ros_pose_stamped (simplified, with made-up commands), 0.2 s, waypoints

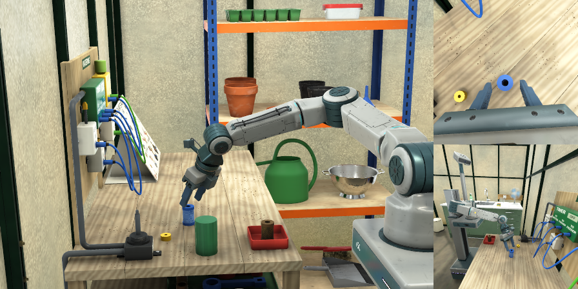R 558 -442 80, 35 -33 -88, -67 -75 2, 56. Base. Camera 578 1207 650, -6 -97 -24, -100 6 -2
pose: {position: {x: 0.5583, y: -0.4417, z: 0.0795}, orientation: {x: 0.906, y: -0.343, z: 0.227, w: 0.095}}
gripper: {position: 0.0557}
base: {forward: 0.0000, left: 0.0000, turn_left: 0.000}

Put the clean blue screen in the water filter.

pose: {position: {x: 0.5665, y: -0.4475, z: 0.0576}, orientation: {x: 0.907, y: -0.344, z: 0.226, w: 0.093}}
gripper: {position: 0.0527}
